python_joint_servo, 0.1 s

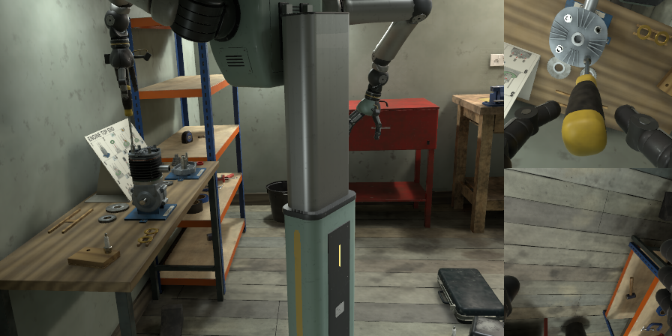R joints 84 137 -120 105 -44 7 6, 94 -634 202, 26 5 -96, 62 76 21, 117, tips 0 -68 145, 23 67 147, 0 67 147, -23 67 147. L joints 120 22 -119 94 -71 26 118, 560 124 438, 0 -1 -100, -75 66 -1, 45, tips 0 32 145, 23 -95 135, 0 -31 147, -23 -98 133. Torso joints 920. Base. Camera -784 1033 596, 64 -72 -27, -76 -65 -5
right.servo_j([1.467, 2.386, -2.099, 1.830, -0.776, 0.121, 0.106])
right.gripper.move(0.117)
right.move_thumb(0.000, -0.068, 0.145)
right.move_index(0.023, 0.067, 0.147)
right.move_middle(0.000, 0.067, 0.147)
right.move_ring(-0.023, 0.067, 0.147)
left.servo_j([2.088, 0.385, -2.068, 1.636, -1.242, 0.455, 2.061])
left.gripper.move(0.045)
left.move_thumb(0.000, 0.032, 0.145)
left.move_index(0.023, -0.095, 0.135)
left.move_middle(0.000, -0.031, 0.147)
left.move_ring(-0.023, -0.098, 0.133)
torso.move(0.920)
base.move(0.000, 0.000, 0.000)

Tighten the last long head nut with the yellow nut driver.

right.servo_j([1.466, 2.387, -2.097, 1.832, -0.777, 0.121, 0.107])
right.gripper.move(0.118)
right.move_thumb(0.000, -0.069, 0.145)
right.move_index(0.023, 0.066, 0.147)
right.move_ring(-0.023, 0.066, 0.147)
left.servo_j([2.064, 0.394, -2.030, 1.628, -1.281, 0.433, 2.542])
left.move_index(0.023, -0.099, 0.132)
left.move_ring(-0.023, -0.102, 0.129)
